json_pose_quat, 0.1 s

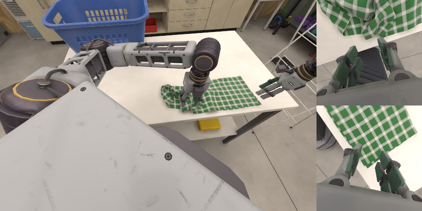R 718 -136 97, 0 30 -95, 100 -4 -1, 44. L 418 128 128, 0 0 -100, 66 -75 -1, 50. Camera 82 42 592, 42 33 -85, 61 -79 0
{"right": {"position": [0.718, -0.136, 0.097], "rotation": [0.110, -0.714, -0.683, -0.108], "gripper": 0.044}, "left": {"position": [0.418, 0.128, 0.128], "rotation": [0.003, -0.935, -0.355, 0.000], "gripper": 0.050}}

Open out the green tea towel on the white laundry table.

{}
